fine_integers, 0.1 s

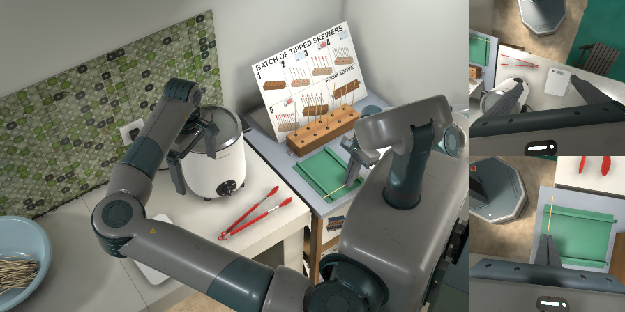R 334 -490 27, 11 23 -97, 91 -42 0, 1. L 577 -38 411, 0 0 -100, 0 100 0, 128. Base. Camera -92 690 1518, 41 -54 -74, -85 -53 -8
33351,-48993,2690,-25207,-16051,-3284,142,57696,-3775,41078,3,-31397,-37,12800,0,0,0

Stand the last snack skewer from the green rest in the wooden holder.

34669,-49391,5154,-25405,-17430,-2678,0,57697,-3761,41081,2,-31398,-19,12800,1,1,-2
